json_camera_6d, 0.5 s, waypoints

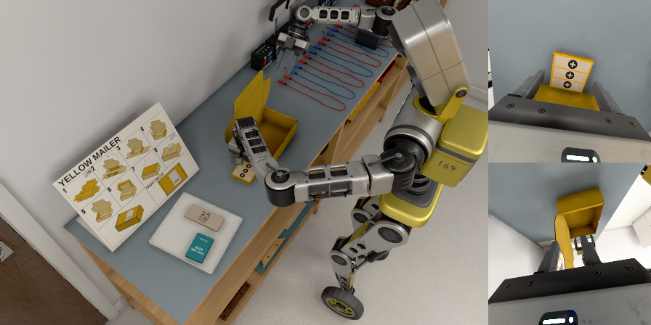R 149 -356 1473, -34 90 27, 86 41 -31, 40. L 6 11 1404, 0 60 80, -88 -38 29, 92. Base. Camera 1184, 0 -60 -80
{"right": {"position": [0.149, -0.356, 1.473], "rotation": [0.387, -0.124, 0.914, 0.857, 0.413, -0.307], "gripper": 0.040}, "left": {"position": [0.006, 0.011, 1.404], "rotation": [-0.475, 0.704, -0.528, -0.880, -0.380, 0.285], "gripper": 0.092}, "base": [0.000, 0.000, 0.000]}

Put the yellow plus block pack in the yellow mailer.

{"right": {"position": [0.149, -0.357, 1.473], "rotation": [0.397, -0.123, 0.910, 0.852, 0.418, -0.315], "gripper": 0.040}, "left": {"position": [0.006, 0.032, 1.432], "rotation": [-0.475, 0.705, -0.527, -0.880, -0.381, 0.284], "gripper": 0.092}, "base": [0.000, 0.000, 0.000]}
